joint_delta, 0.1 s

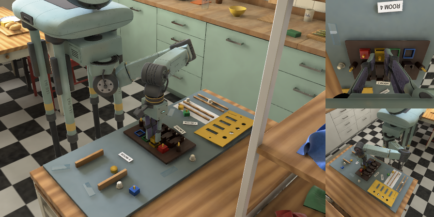R joints -55 110 71 117 64 97 24, 618 -54 69, 0 0 -100, -100 0 0, 23. Torso joints 568. Base. Camera 1330 -679 770, -62 58 -53, 67 74 1

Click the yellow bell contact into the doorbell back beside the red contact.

R500499502502502498500490 B500500500
